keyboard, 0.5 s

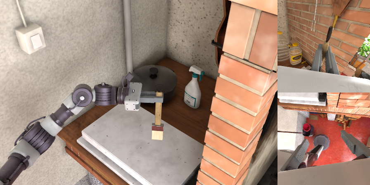R -13 743 241, 12 90 42, 94 3 -34, 104. L 82 735 821, 99 -3 -12, -12 1 -99, 11. Camera 1150, -1 65 76, 100 2 0

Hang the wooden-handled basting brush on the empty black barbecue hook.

R> d1 L> d34 r105 s46 q13 x11
